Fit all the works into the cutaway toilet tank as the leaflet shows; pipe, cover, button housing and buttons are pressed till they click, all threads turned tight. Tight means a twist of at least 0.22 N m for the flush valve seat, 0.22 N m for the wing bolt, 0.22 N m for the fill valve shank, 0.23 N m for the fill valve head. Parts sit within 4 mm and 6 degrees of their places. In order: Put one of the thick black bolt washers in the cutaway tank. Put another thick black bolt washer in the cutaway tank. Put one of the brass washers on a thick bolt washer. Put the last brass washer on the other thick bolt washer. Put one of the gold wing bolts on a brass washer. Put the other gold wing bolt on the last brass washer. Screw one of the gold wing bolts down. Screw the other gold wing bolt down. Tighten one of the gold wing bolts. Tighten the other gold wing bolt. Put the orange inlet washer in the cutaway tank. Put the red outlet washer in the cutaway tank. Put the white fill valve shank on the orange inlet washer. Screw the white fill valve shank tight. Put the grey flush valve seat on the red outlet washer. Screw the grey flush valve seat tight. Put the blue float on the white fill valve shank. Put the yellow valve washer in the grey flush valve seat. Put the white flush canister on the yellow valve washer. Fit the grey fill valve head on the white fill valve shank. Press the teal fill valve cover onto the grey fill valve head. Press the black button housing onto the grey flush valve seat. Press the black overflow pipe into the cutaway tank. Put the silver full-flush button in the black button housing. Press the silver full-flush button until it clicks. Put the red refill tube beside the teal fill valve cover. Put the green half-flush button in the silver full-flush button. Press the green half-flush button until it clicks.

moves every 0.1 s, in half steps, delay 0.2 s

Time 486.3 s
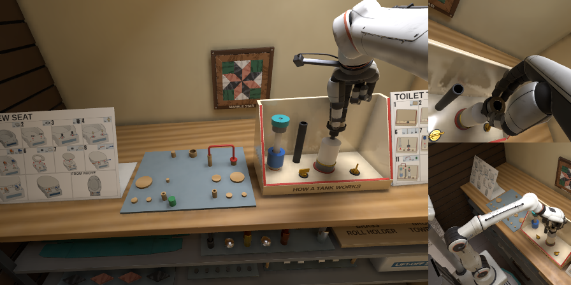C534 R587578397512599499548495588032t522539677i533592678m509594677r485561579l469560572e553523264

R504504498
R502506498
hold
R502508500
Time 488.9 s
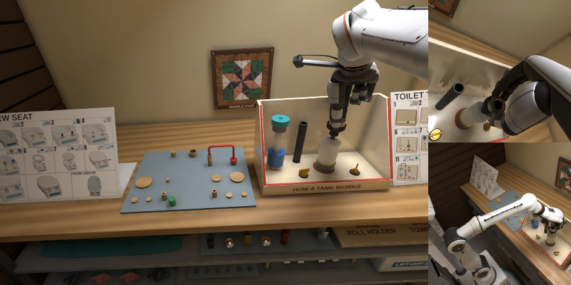C534 R587578396513599500548494588032t521540676i533593678m509595678r485561579l469560572e553523262

R498506500
R498508500
hold
R500510500
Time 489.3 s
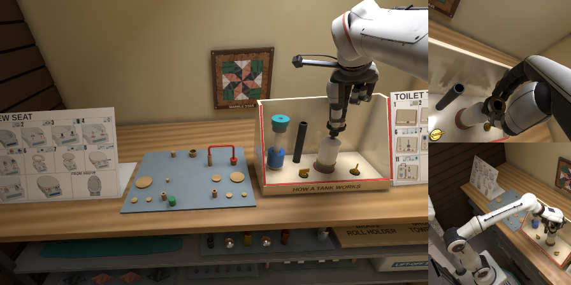C534 R586578396513599500548494588032t520540676i533592678m509595677r485561579l469560572e553523263

R500512500
R498510500
R496508500
R498508500
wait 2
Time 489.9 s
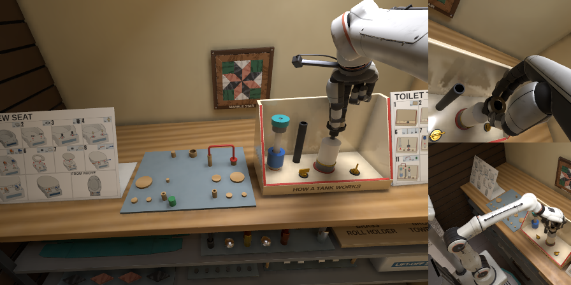C534 R586578396513599500548494588032t520540676i533592678m509595677r485561579l469560572e553523263

R500510500
hold
R498508500t502512498i500495499m500494498
R498506502
R498508502
R500508500
R500510500
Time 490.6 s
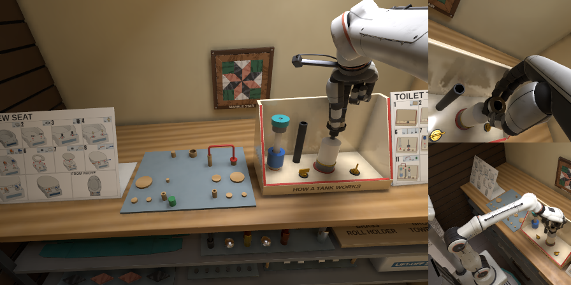C534 R586578396513599499548494588032t520539677i534592678m509595677r485561579l469560572e553523263

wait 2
R498506504
hold
R500506504
R500504502t504513497
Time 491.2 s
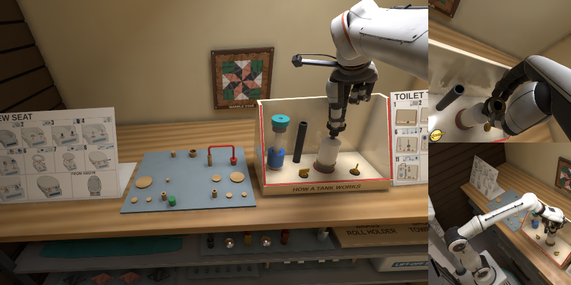C534 R586578397513599499548495588032t519539677i534591678m509595677r485561579l469560572e554523264

R500504500
R500506500
R500508500
R500508500
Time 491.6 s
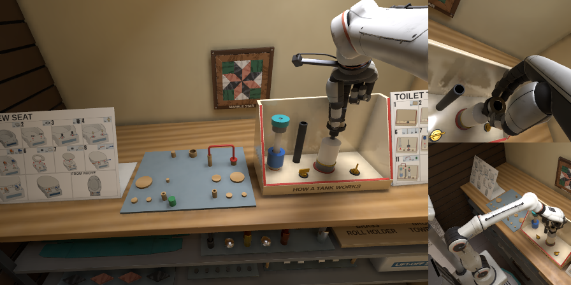C534 R586578397513599499548495588032t520539677i534591678m509594677r485561579l469560572e554523264

hold
R502508502
R504506504
hold
R504504504
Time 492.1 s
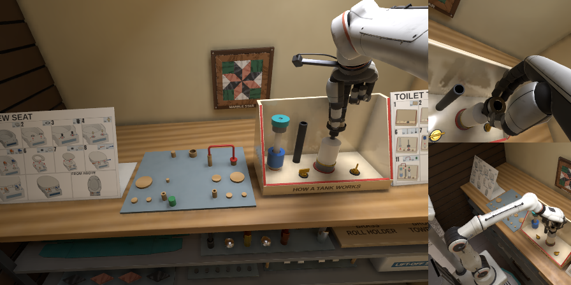C534 R587578397512599499548495588032t521539677i534591678m509594677r485561579l469560572e554523264

R504502500
R502504498
R502508498
hold
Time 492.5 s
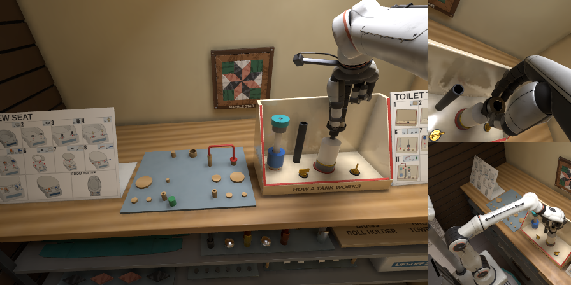C534 R587578397512599499548495588032t521539677i534591678m509594677r485561579l469560572e554523264

R502508500
hold
R504506502
R506506501
R506504500
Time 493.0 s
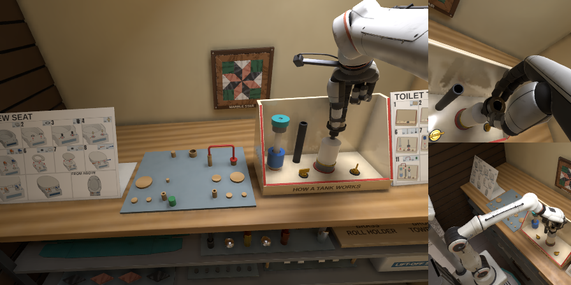C534 R587578397512599499548495588032t522539677i534591678m509594677r485561579l469560572e553523264

R506502498
R504504498
R502506500
R502508500
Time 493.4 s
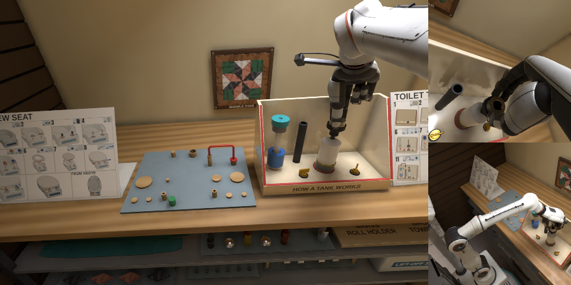C534 R587578396512599499548495588032t523539677i534591678m509594677r485561579l469560572e553523264

R502508500
R502510500
R504508498
R504506496
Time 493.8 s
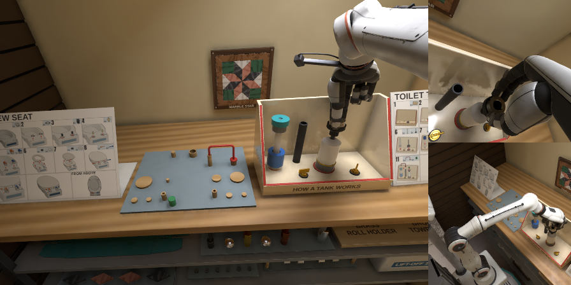C534 R587578396512599499548495588032t522539677i534591678m509594677r485561579l469560572e553523264

R504506498
hold
hold
R500502500500500500500t500510498i499496499m500496499
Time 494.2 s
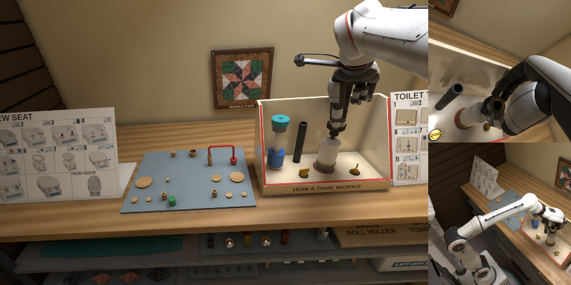C534 R587578396512599499548495588032t523539677i534592678m509594677r485561579l469560572e553523263

Rt500504500i500498500m500498500
Rt500499500i500501500m500501500
Rt500499500i500501500
Rt500498500i500502500m500502500
Rt500498500i500502500m500502500
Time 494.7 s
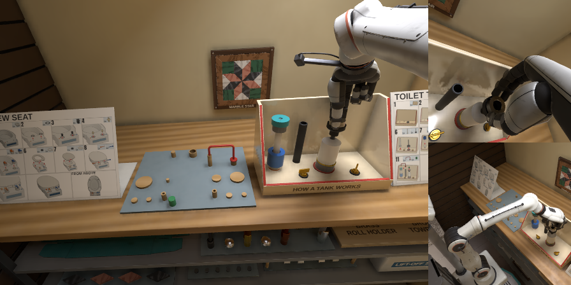C534 R587578396512599499548495588035t522538677i534593678m509596678r485561579l469560572e553523263

Rt500494500i500506500m500505500r500499501l500499501
Rt500493500i500506500m500505500r500498506l501497504
Rt499494500m500503500r500498505l502496506
Rt499499500i500502500r500498509l501499506
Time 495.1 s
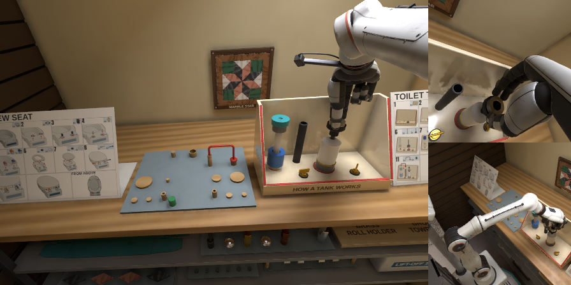C534 R587578396512599499548495588045t522533677i534599678m509600678r486560582l469558574e553523263

R502500500l500499504
R502488498r500499507
R504474498502500502500r500500503l501500502
R504476498502500504500r500500503l501500502
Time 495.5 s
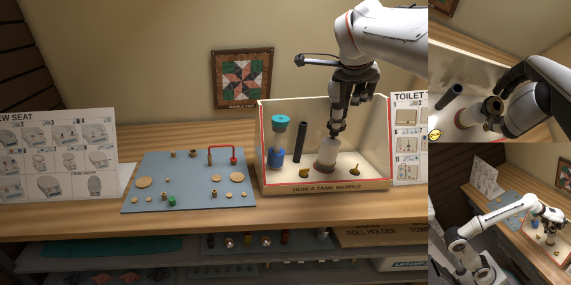C534 R587577396512599499548495588048t521531677i534601678m509601678r486557591l469556580e553523263

R502488500502500504500t500503500i500497500m500498500l501500504
R500498500502500504500t500509500i500492500m500493500
R502500498502500504500t500513500i500488500m500489500
R502502498502500504500t500512500i500487500m500488500
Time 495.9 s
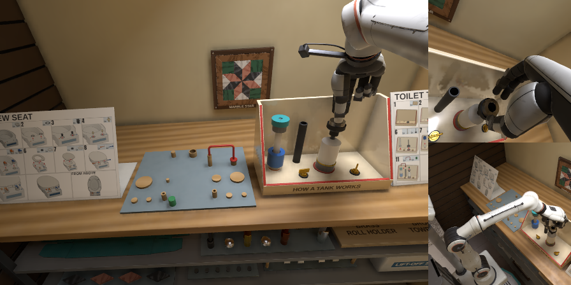C534 R588573396510600501548494588041t522535677i534597678m509599678r486557594l470556584e553523263

R502502500502500504500t500512500i499488500m500488500
R500502500502500504500t500504500i499494500m500495500
R500502498502500504500t500504500i500496500m500495500
R502502498502500504500t500503499i500497500m500499500
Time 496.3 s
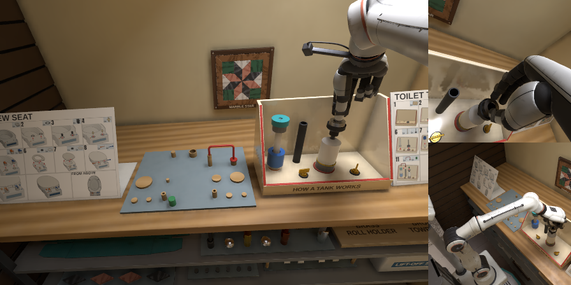C534 R588573396507600503548494588013t522549677i533582678m509584678r486557594l470556585e553523262

R502502498502500504500t500502500i500499500m500499500
R502504498500500504500t500501500m500498500
R502504500502500504500m500498500
R502506500502500504500
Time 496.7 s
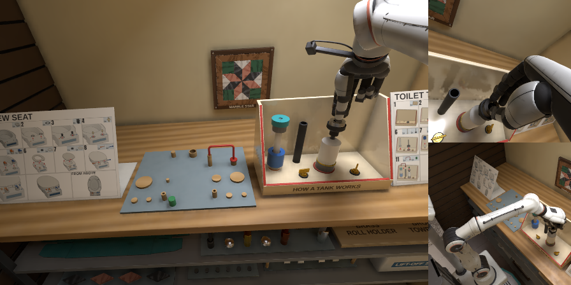C534 R588574396504600504548495588009t522551677i533581678m509583678r486557594l470556585e552523262

R500506498502500504500
R500506498
hold
hold
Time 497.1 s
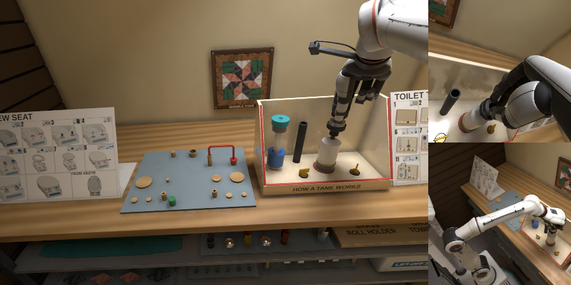C534 R588574396501600505548495588008t522551677i533581678m509581678r486557594l470556585e552523261

R500502500
hold
R500508500
R500514500
R500516500t500501500
R500522500
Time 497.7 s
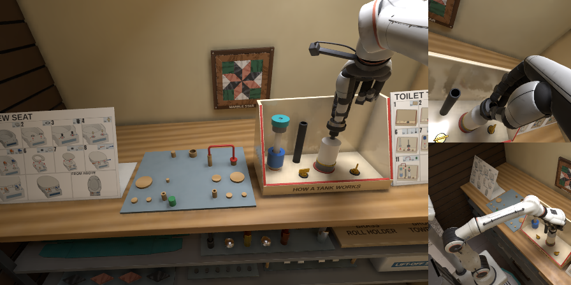C534 R588575396501600506548495588009t521551677i533581678m509581678r486557594l470556585e552523261

R502528500
R502532500
Ri500500499
hold
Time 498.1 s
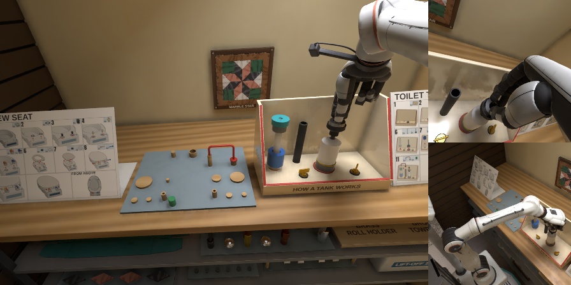C534 R588575396501600506548494588007t521552677i533581678m509581678r486557594l470556585e552523261

hold
Ri500500501
R500504502500500500500
R502508502
R502512502t500499500
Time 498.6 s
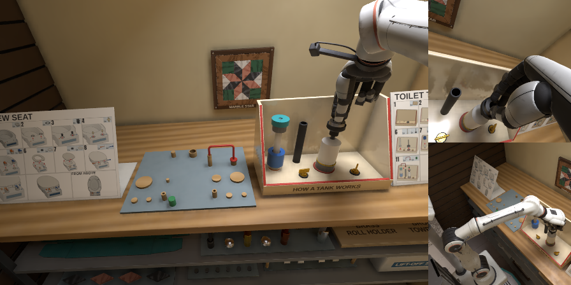C534 R588575395501600505548495588007t521553676i533581678m509581678r486557594l470556585e552523261

R502506500
R500498500
R494484500
R484472497t499498500i500502500m500502500
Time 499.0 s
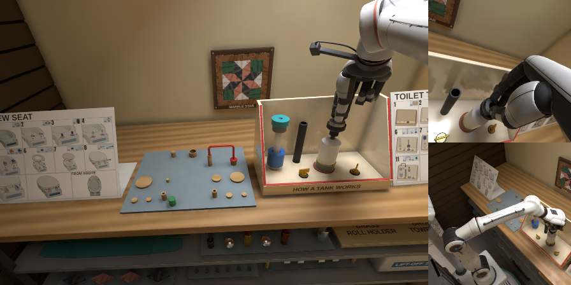C534 R588575396501600505548495588008t522552677i533581678m509581678r486557594l470556585e552523261

R455476494500496498500t500493500i500507500m500507500
R425486490500492498500
R403494488498488500500
R393496487498486500500
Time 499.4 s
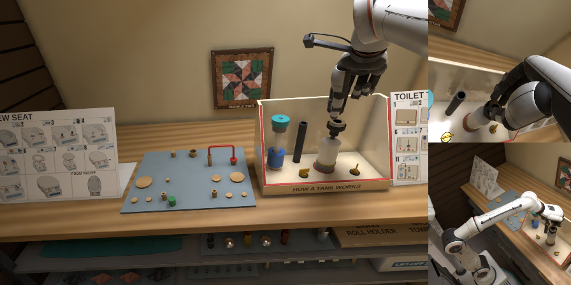C534 R579570395502600505546495589019t521546677i533587678m509587678r486557594l470556585e553523259

R389498487498486500500
R389500487498484502500
R389500487498482504500
R388502485496482502500
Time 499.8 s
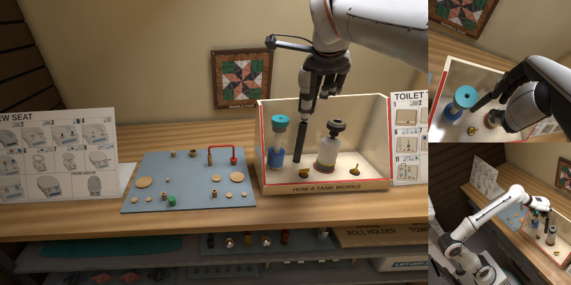C534 R555569392502600505536495593021t522545677i533588678m509588678r486557594l470556585e556524255

R388502485496482502500
R389506489498482502500
R394516501498482504500
R399532514496482504500
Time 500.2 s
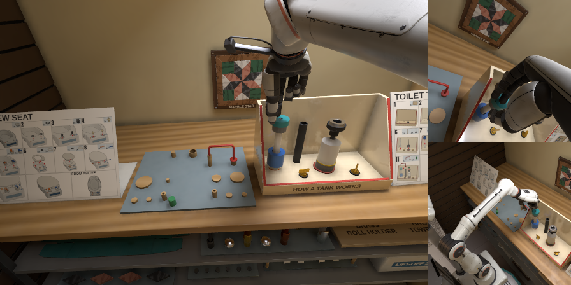C534 R531569389502600504524496597021t522545677i533588678m509588678r486557594l470556585e559523257

R408550532496482502500
R417564545498482502500
R430572554498484504500
R437576557498484504500
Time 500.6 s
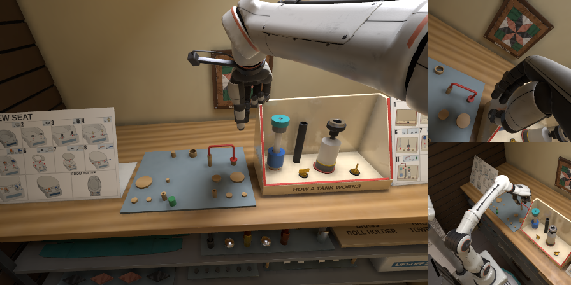C534 R511578395502600502511498599021t522545677i533588678m509588678r486557594l470556585e556522268

R443578559500486502500
R447578559502488502500
R460570547502490504500
R473558534502492504500
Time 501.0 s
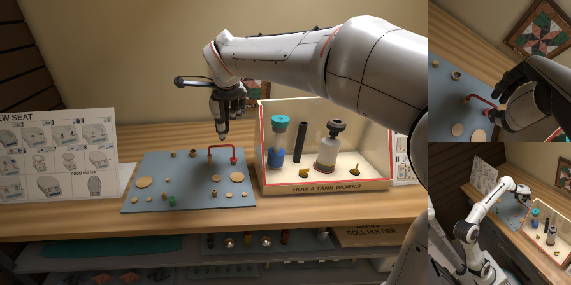C534 R498594407501600500500500600021t522545677i533588678m509588678r486557594l470556585e549523282

R488534519
R499514506
hold
hold
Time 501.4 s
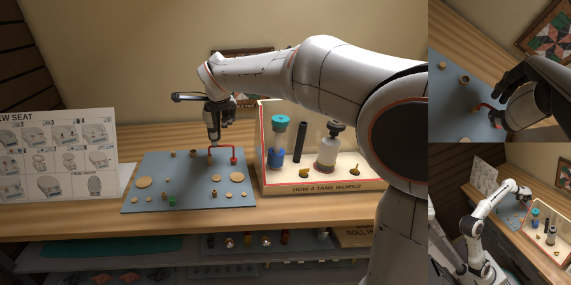C534 R494601412500600500497500600021t522545677i533588678m509588678r486557594l470556585e546524287

hold
hold
R502518500
R502532500
R502532500
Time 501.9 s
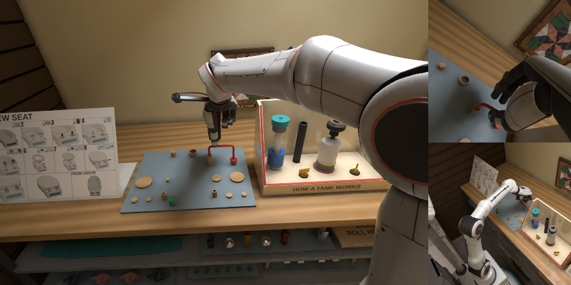C534 R494602412500600501497499600021t522545677i533588678m509588678r486557594l470556585e546524287

R500522500
R500512498
hold
hold
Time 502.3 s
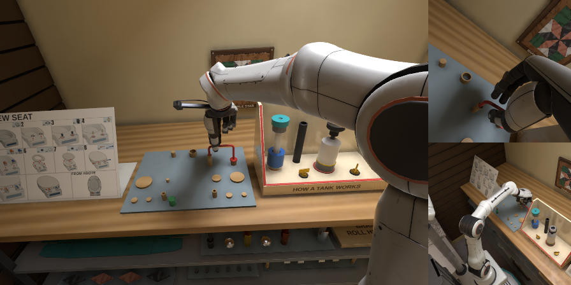C534 R494608412500600501497499600021t522545677i533588678m509588678r486557594l470556585e546524288

R502502500t500503500i500496500m500497500
Rt500505500i500494500m500495500
Ri500493499m500495500
Rt500504500i500493499m500495500
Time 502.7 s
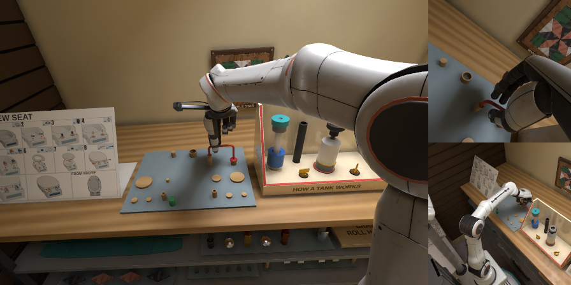C534 R494608412500600501497499600016t522547677i534585679m509585678r486557594l470556585e546524288

Rt500504500i500494500m500495500
Rt500504500m500495500
Rt499500500i500500499m500495500
Rt500501500i500498500m500499500
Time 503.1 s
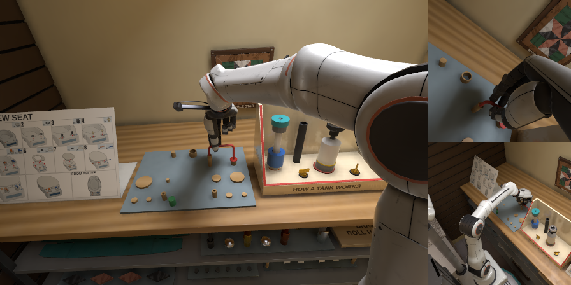C534 R494608412500600501497499600006t522551677i534578679m509579678r486557594l470556585e546524288

Rt500506498i499496499m500499499r500500499l500500499
Rt501511497i499494499m500497498r500500496l501500496
Rt501513496i499493497m500495497
Rr500500496l501501496
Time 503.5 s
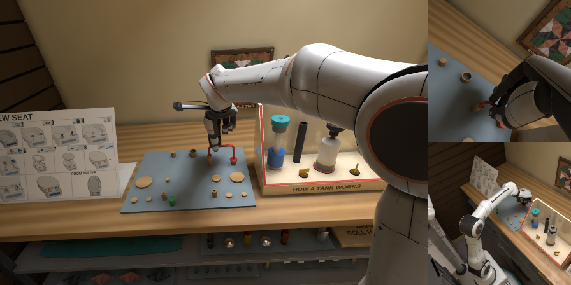C534 R494608412500600501497499600004t522552677i534577679m509578678r486557592l470556583e546524288

Rr500500496l501501496
Rm499495498r500500496
Ri498493498r500501496l500501497
R500498500r500501496l500501497
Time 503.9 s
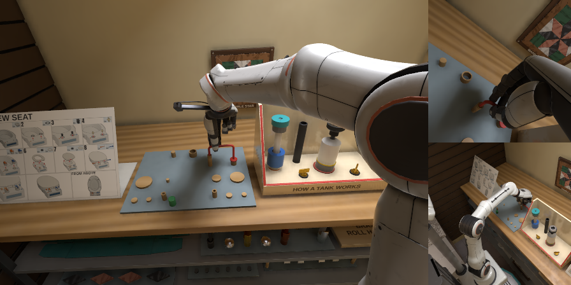C534 R494608412500600501497499600003t522553676i534577678m509578678r486557587l470557578e546524288

R500486500
R502470498r500501496l500501497
R503458494
R507452489
